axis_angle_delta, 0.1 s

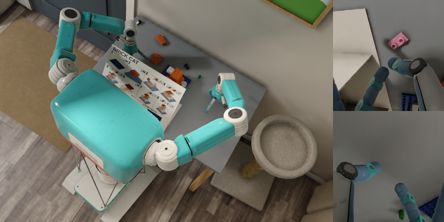R 547 -253 88, 0 -1 -100, -5 100 -1, 29, tips 0 -21 123, 96 0 109, 0 21 123, -96 0 108. L 435 238 63, -18 -19 -96, 68 68 -26, 4, tips 0 9 123, 96 0 108, 0 -9 123, -92 0 112. Base. Camera -337 -390 1732, 37 16 -92, 62 -78 11

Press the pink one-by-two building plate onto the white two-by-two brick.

right position: 0.0 0.0 0.0; gripper: 3.0; thumb: 0.0 0.0 0.0; middle: 0.0 0.0 0.0; ring: 0.0 0.0 0.0
left position: 0.0 0.0 -1.7; gripper: 0.4; thumb: 0.0 0.0 0.0; index: 0.0 0.0 0.0; middle: 0.0 0.0 0.0; ring: -0.3 0.0 -0.3
base: 0.0 0.0 0.0
